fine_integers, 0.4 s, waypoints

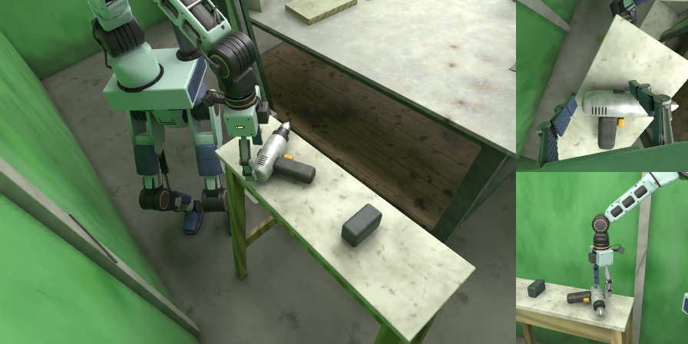R 331 393 935, 0 -1 -100, -100 3 0, 104. Camera 837 547 1541, -60 -18 -78, -11 98 -14
33053,39304,93470,21881,-22473,73,10437

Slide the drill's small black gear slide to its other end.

33891,43613,98483,20413,-23840,9,10434
